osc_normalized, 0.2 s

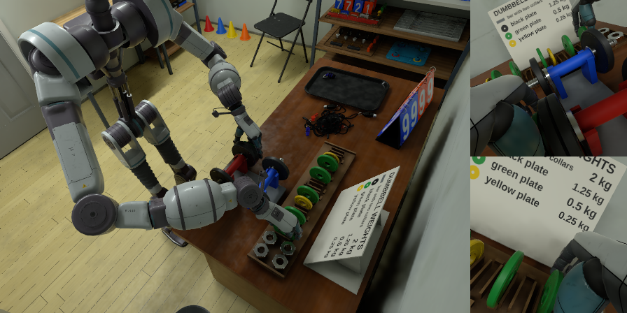R 769 -68 68, 1 14 -99, 100 -2 0, 56, tips 22 6 154, 21 110 155, 9 55 80. L 458 177 93, 0 -15 -99, -100 2 0, 75, tips 22 7 153, 22 -121 154, 9 -55 92. Base. Camera 990 -549 1090, -42 50 -75, 82 56 -9

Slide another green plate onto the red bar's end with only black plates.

[0.000, 0.000, 0.000, 0.000, 0.000, 0.000, 0.31, 0.000, 0.000, 0.000, 0.000, 0.000, 0.000, 0.000, 0.000, 0.000, -0.002, 0.011, 0.071, 0.000, 0.000, 0.000, -0.21, -0.005, -0.013, -0.002, 0.000, 0.000, 0.000, 0.000, 0.000, 0.000, 0.000, 0.000, 0.000]
